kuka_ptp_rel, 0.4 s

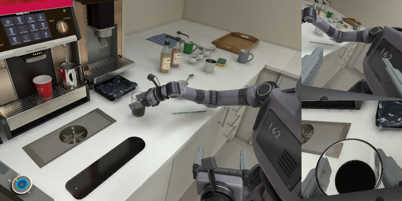R joints 36 45 -22 102 -164 76 46, 593 -422 1008, 77 -32 -55, -40 -92 -1, 78. L joints 58 33 -32 95 -41 81 -37, 390 82 1199, -40 -91 -7, -89 37 26, 94. Torso joints 389. Camera 641 455 1629, -11 -81 -57, -99 9 7

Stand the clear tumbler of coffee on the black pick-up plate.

R: PTP_REL {A1 13.22, A2 -5.15, A3 -17.66, A4 -5.38, A5 0.24, A6 -0.88, A7 5.84}
R: GRIP(67.2)
L: PTP_REL {A1 0.09, A2 -0.02, A3 0.00, A4 0.02, A5 0.01, A6 -0.03, A7 0.09}
